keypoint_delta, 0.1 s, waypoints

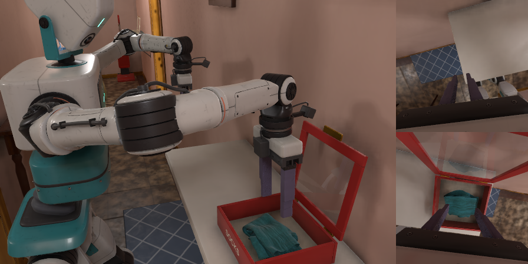R 161 445 631, 4 100 -4, 29 -5 -96, 80. L -63 434 1176, 0 100 0, 15 0 -99, 28. Base. Camera 566, -1 39 92, 100 4 0

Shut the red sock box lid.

R523431502521498510520501510 L500500500499499500499499500 B500500500
